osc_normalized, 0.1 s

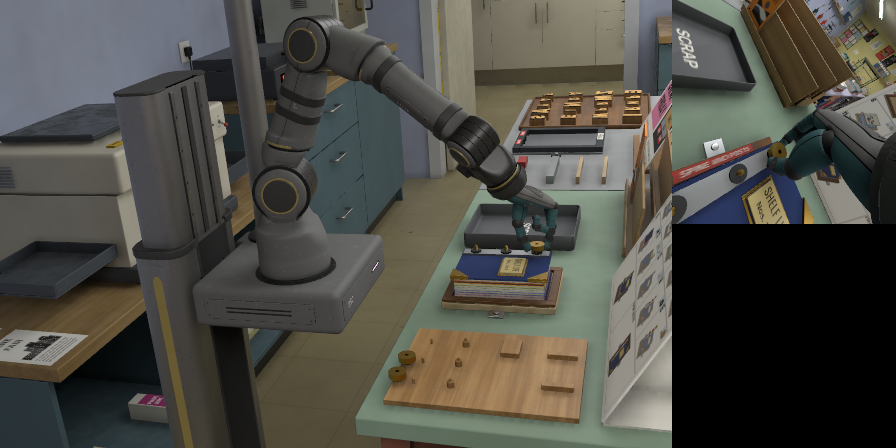R 496 -5 70, -1 -2 -100, 88 48 -2, 9, tips 13 25 104, 12 56 106, 5 38 53. Base. Camera 635 -1274 588, -34 88 -34, 94 32 -10

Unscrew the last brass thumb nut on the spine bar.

[0.000, 0.000, 0.000, -0.004, 0.004, 0.319, 1.00, 0.000, 0.000, 0.000, 0.000, 0.000, 0.000, 0.000, 0.000, 0.000, 0.000, 0.000, 0.000]
